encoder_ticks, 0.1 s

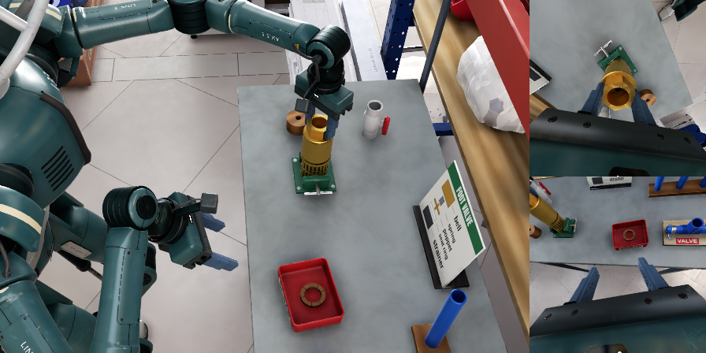R joints 60 55 -45 143 -120 98 58, 400 -175 202, 60 15 -79, 25 -97 1, 70. L joints 94 14 -86 53 -91 96 -100, 603 120 164, 1 1 -100, -66 75 0, 46. Torso joints 405. Camera 432 -702 1071, 4 61 -79, 100 -6 1
2730,2669,1534,3677,681,3158,2706,70,3113,2212,1071,2647,1013,3141,906,46,405

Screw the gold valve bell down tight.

2729,2671,1536,3678,681,3157,2706,70,3113,2205,1071,2643,1019,3148,593,35,405
